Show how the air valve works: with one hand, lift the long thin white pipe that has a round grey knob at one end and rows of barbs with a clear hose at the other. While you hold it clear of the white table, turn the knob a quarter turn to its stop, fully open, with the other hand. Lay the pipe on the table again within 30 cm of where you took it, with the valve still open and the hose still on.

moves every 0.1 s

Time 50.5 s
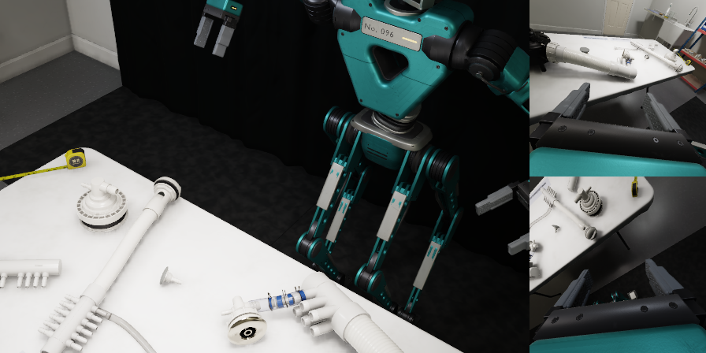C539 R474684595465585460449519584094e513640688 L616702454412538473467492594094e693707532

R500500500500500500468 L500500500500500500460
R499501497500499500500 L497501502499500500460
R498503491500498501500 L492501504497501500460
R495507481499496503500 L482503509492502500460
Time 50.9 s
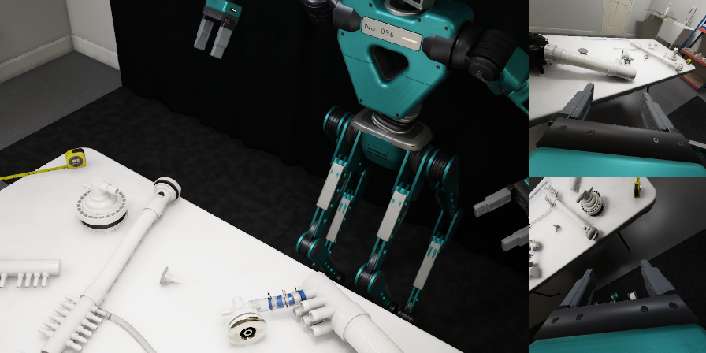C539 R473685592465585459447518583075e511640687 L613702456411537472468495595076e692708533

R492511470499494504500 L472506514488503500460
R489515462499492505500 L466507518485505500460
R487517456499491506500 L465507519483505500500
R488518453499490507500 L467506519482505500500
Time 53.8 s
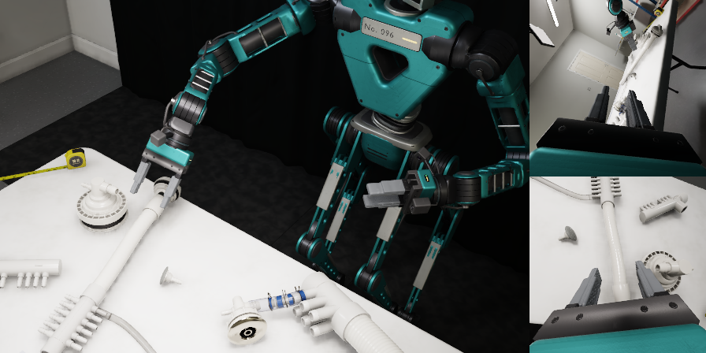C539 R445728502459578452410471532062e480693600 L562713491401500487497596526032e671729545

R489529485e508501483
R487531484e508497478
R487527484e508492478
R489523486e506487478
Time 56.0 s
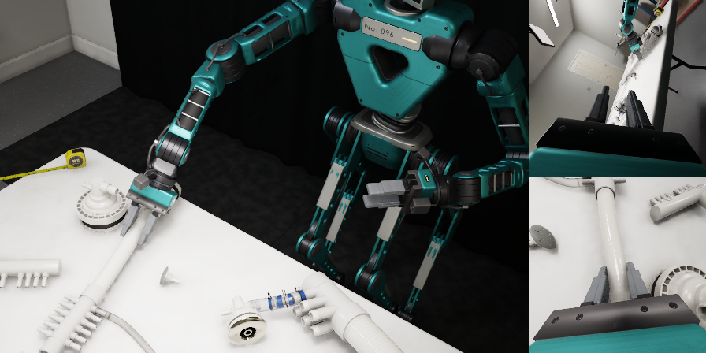C539 R436747491459577452409471531033e486685583 L562713491401500487497596526032e671729545

R502486500500502500500 L499500500499500500500
R504472499499504500500 L498500500
R508460499498506500500 L497500501499500500500
R512453499498509501500 L496500501499500500500
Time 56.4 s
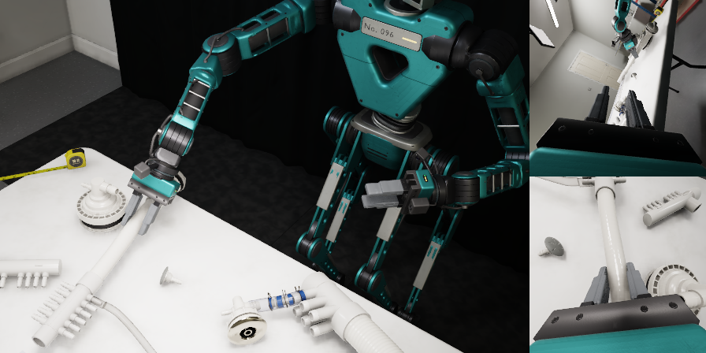C539 R438737491456578455412471537033e483680586 L561713491401500487497597525032e670729545

R518453499498512501500 L495499501498500500500
R523461498498514500500 L494500501498501500500
R526470497497516500500 L493500501498501500500
R528479497497517500500 L491500501497501500500
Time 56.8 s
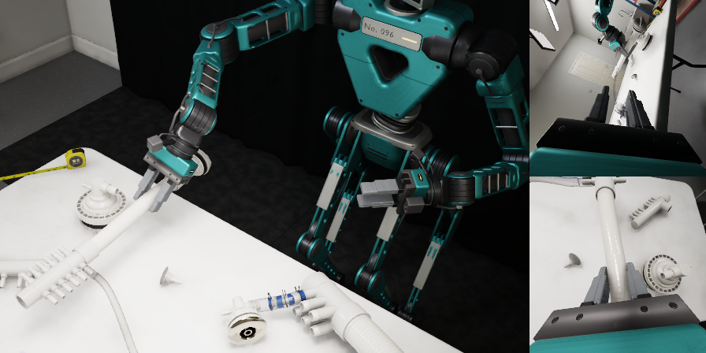C539 R447720491447577465422472556033e482673583 L559713491401500488497597522032e668730544

R530485498498517500500 L490500501497501500500
R529490498498517500500 L489500501497501500500
R529493498498517500500 L489500501497501500500
R529496498498517501500 L489500502497501500500
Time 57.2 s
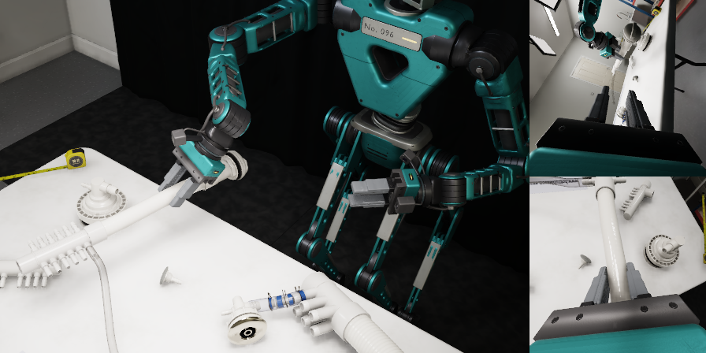C539 R460715490439577479440473576033e489671575 L554713492401499489497598518032e665732541

R530497499498517501500 L490500502497500500500
R530497499498517500500 L491500502497500500500
R530496499498517500500 L492499501497501500500
R531497499498517501500 L493500501498501500500
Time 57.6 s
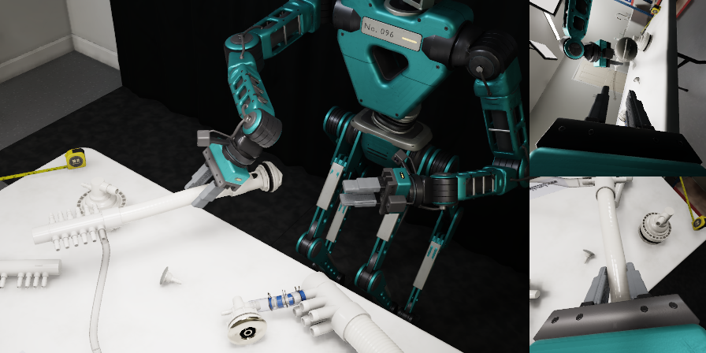C539 R473714489436576495464475590033e499671565 L550713492400498490497599513032e662733540

R530497498498517501500 L495500501498501500500
R528497499498515501500 L496500500
R524497499498513501500 L497500500
R517498499498509501500 L498500501
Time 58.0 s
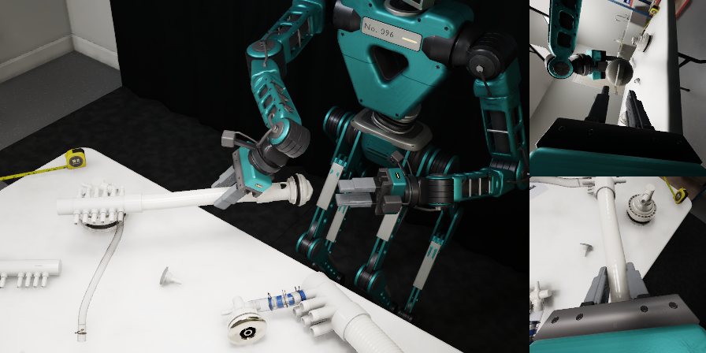C539 R486714489436576510487477596033e511671556 L548713492400498491497599512032e660733539

R511498499499505501500 L499500501499500500500
R505498500500502501500
R502498500500501501500
R500499500
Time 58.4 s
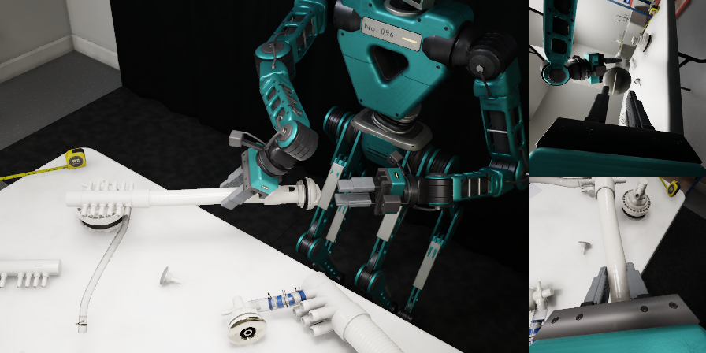C539 R489713489436576513492477597033e515671555 L547713493400498491497599511032e660733539

hold
hold
L497499500500500499500
L493499499
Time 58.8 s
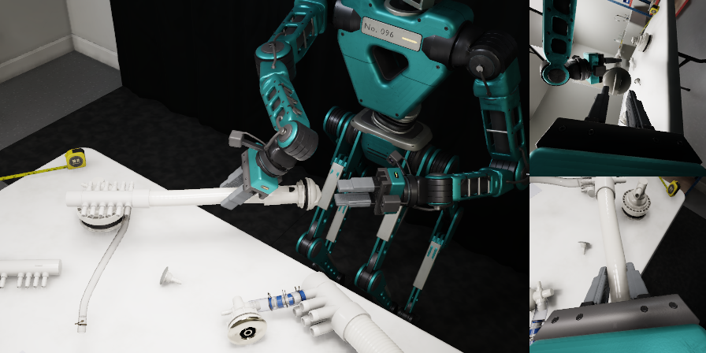C539 R489713488436576513492477597033e515671555 L547713493400499491498599511032e659733539

L488498498
L483498497500501499500
L481498498
L482499498
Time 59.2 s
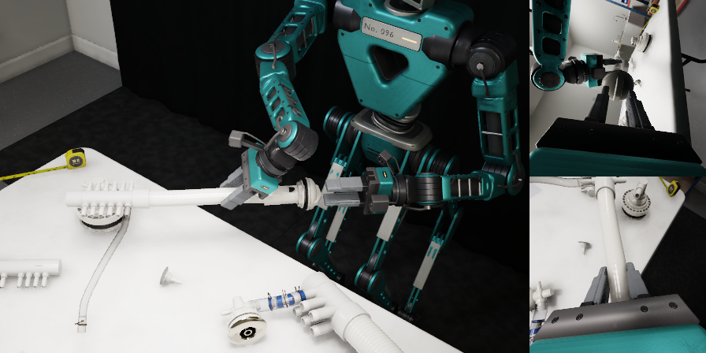C539 R489713488436576513492477597033e515671555 L540712492400500492499599511032e653734535

L486499499
L491500499
L495500499
L497500500
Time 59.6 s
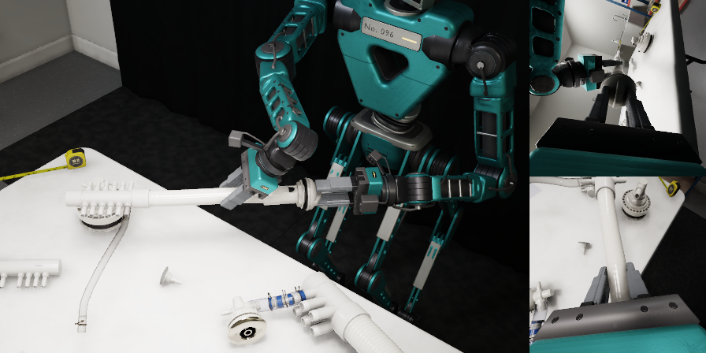C539 R488713489436576513493477597033e515671555 L535712491400500492499599511031e649735534

hold
L499500500
hold
hold
hold
